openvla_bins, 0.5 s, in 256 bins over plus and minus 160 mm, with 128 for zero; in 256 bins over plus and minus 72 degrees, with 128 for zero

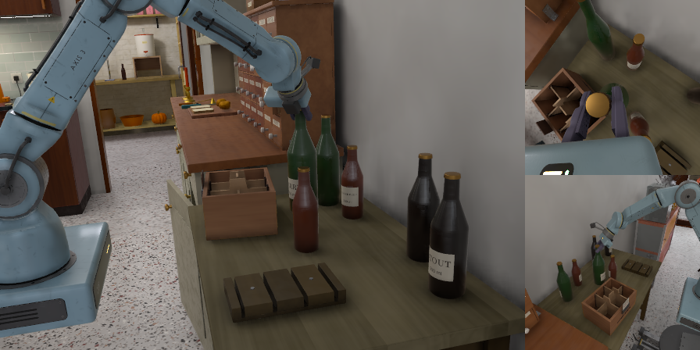R 106 -145 1118, 39 51 77, 86 9 -49, 27. Base. Camera 467, -6 -96 -27

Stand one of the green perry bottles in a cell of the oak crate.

94 53 158 127 107 122 4 128 128 128
